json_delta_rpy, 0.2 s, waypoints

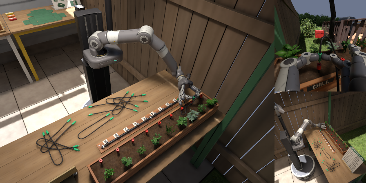R 763 399 990, 97 -25 -8, -25 -97 1, 4, tips 0 -16 158, 30 95 176, 0 12 160, -30 98 175. Base. Camera 1258 -405 1873, -59 39 -70, 52 85 4

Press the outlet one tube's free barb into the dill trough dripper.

{"arm": {"position": {"x": -0.4, "y": 0.2, "z": -0.4}, "rotation": {"roll": 0.0, "pitch": 0.1, "yaw": 0.1}, "grip": 0.00, "thumb": {"thumb_x": 0.0, "thumb_y": 15.5, "thumb_z": -9.6}, "index": {"index_x": 0.0, "index_y": -0.1, "index_z": 0.1}, "middle": {"middle_x": 0.0, "middle_y": -26.0, "middle_z": -17.7}}, "base": {"forward": 0.1, "left": 0.0, "turn_left": 0.0}}
